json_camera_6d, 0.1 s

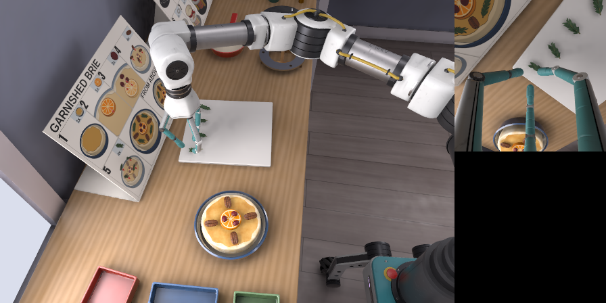R -101 -21 981, 4 58 81, 100 -7 0, 31, tips 0 -21 200, 19 11 200, -19 11 200. Camera 841, -5 -58 -81
{"arm": {"position": [-0.101, -0.021, 0.981], "rotation": [-0.061, -0.808, 0.586, 0.997, -0.075, 0.000], "gripper": 0.031, "thumb": [0.000, -0.021, 0.200], "index": [0.019, 0.011, 0.200], "middle": [-0.019, 0.011, 0.200]}}

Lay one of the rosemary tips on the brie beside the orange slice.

{"arm": {"position": [-0.104, -0.027, 0.994], "rotation": [-0.060, -0.810, 0.583, 0.997, -0.073, 0.001], "gripper": 0.019, "thumb": [0.000, -0.017, 0.198], "index": [0.015, 0.009, 0.198], "middle": [-0.015, 0.009, 0.198]}}
